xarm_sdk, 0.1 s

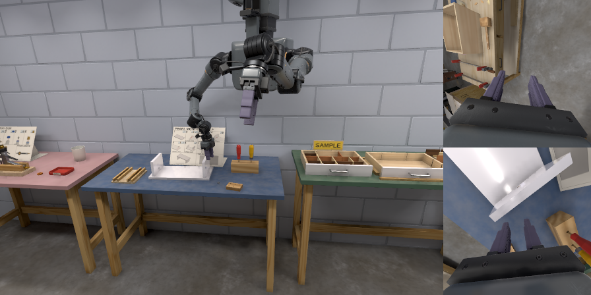R 137 -292 153, -14 1 -99, -99 -1 14, 30. L 810 315 599, 50 7 -86, -84 -23 -50, 50. Base. Camera 1430 620 748, -80 -51 -32, -52 85 -4
right.set_servo_cartesian([137.1, -292.4, 153.1, 171.7, 0.8, -89.8])
right.set_gripper_position(273)
left.set_servo_cartesian([810.5, 315.2, 599.5, -150.0, -3.0, -76.6])
left.set_gripper_position(454)
base.move(0.0, 0.0, 0.0)

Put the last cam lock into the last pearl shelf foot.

right.set_servo_cartesian([151.6, -271.6, 143.1, 168.1, 5.1, -74.6])
left.set_servo_cartesian([810.6, 315.1, 599.2, -150.0, -3.0, -76.6])
base.move(-0.1, -0.1, 0.0)
